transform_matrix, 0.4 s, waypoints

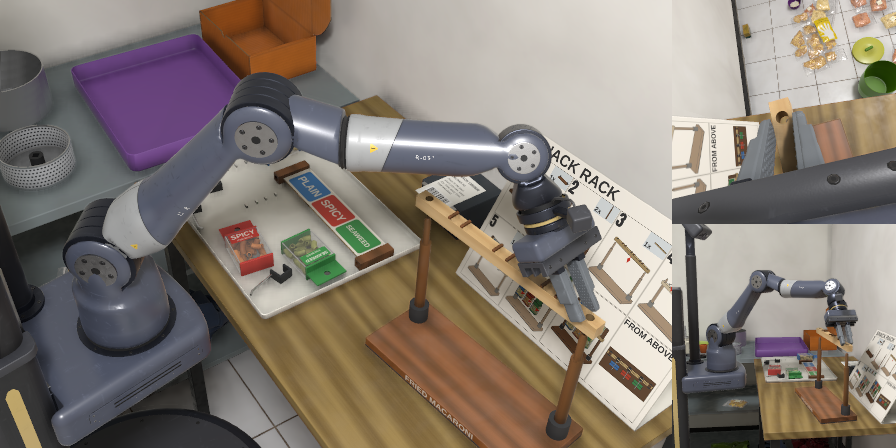R 432 -598 286, -3 -62 -78, -100 5 0, 20. Base. Camera -328 -943 1121, 50 55 -67, 74 -68 0
matrix: -0.041 -0.999 -0.033 0.432 -0.781 0.053 -0.622 -0.598 0.623 0.001 -0.782 0.286; gripper: 0.020
base: 0.000 0.000 0.000

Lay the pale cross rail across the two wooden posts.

matrix: -0.042 -0.998 -0.041 0.432 -0.774 0.059 -0.630 -0.597 0.632 0.006 -0.775 0.271; gripper: 0.001
